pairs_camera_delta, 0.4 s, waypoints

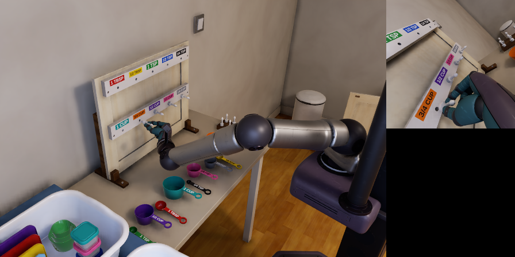R -176 -16 1339, -80 -31 51, 60 -42 69, 0, tips 15 37 125, 16 55 126, 7 44 67, -10 41 60, -22 41 54. Base. Camera 904, 1 -85 -52

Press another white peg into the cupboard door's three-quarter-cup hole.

position x=-17 y=-7 z=+10 rotation rx=+0.0 ry=-0.1 rz=-0.1 thumb thumb_x=+1 thumb_y=+5 thumb_z=-2 index index_x=+1 index_y=-6 index_z=-2 middle middle_x=+0 middle_y=+0 middle_z=-1 ring ring_x=+0 ring_y=+0 ring_z=+0 little little_x=+1 little_y=+0 little_z=+0 | base forward=+0 left=+0 turn_left=+0.0
